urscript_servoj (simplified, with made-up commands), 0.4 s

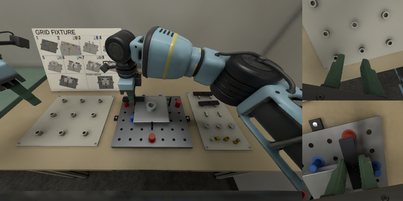R joints 126 -3 -85 71 93 -96 -15, 515 80 67, -1 0 -100, 100 -1 -1, 22. L joints 138 71 -82 114 106 -109 16, 425 365 159, 0 0 -100, -51 -86 0, 29. Torso joints 341. Base. Head 0 48. Camera 215 0 384, 67 0 -74, 0 -100 0
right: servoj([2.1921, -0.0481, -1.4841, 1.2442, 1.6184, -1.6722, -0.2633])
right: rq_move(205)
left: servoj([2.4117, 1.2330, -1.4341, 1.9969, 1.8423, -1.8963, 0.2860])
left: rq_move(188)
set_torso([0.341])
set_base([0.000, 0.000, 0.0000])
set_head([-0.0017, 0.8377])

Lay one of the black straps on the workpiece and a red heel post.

right: servoj([2.1789, -0.0449, -1.4905, 1.2505, 1.6075, -1.6620, -0.2609])
right: rq_move(229)
set_base([0.000, 0.000, 0.0001])
set_head([-0.0046, 0.8374])
